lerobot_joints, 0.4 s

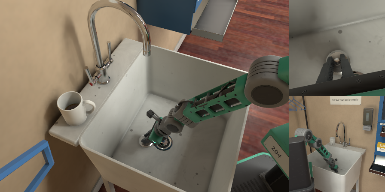R joints 44 46 74 31 0 0 0, 462 -392 26, 34 -33 -88, -70 -72 0, 19. Torso joints 529. Camera 636 95 990, -21 -59 -78, -94 35 -1
{"j1.pos": 44.4, "j2.pos": 46.2, "j3.pos": 74.2, "j4.pos": 31.1, "j5.pos": -0.2, "j6.pos": 0.4, "j7.pos": -0.2, "grip.pos": 18, "t1.pos": 529.0}

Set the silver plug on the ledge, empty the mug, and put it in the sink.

{"j1.pos": 44.9, "j2.pos": 36.0, "j3.pos": 77.1, "j4.pos": 36.7, "j5.pos": -0.4, "j6.pos": 2.0, "j7.pos": -0.6, "grip.pos": 0, "t1.pos": 529.1}
